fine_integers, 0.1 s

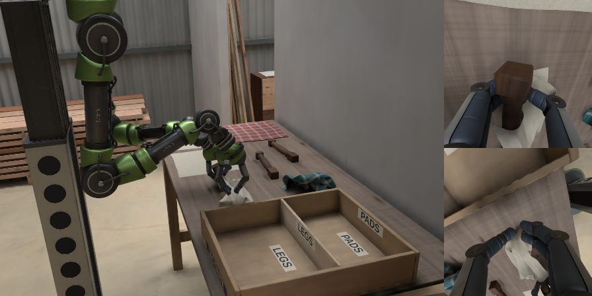R 413 -219 113, 0 0 -100, -94 34 0, 7, tips 0 -13 145, 12 12 146, -12 12 146. L 448 62 23, 17 -1 -98, 98 -10 17, 0, tips 0 0 139, 12 -4 143, -12 -4 143. Base. Camera 100 -1339 685, 23 91 -35, 96 -26 -4
41315,-21931,11346,17976,-25758,53,746,0,-1296,14539,1152,1158,14611,-1151,1162,14624,44762,6207,2286,22370,20114,1810,0,0,21,13898,1151,-382,14281,-1151,-367,14277,0,0,0

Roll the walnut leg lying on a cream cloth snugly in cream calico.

41315,-20277,10267,18188,-25597,46,2946,0,-2353,14541,1152,2313,14629,-1152,2253,14635,44757,6208,2291,22369,20118,1807,0,0,-1130,13298,1152,769,13784,-1152,730,13773,3,-1,-1
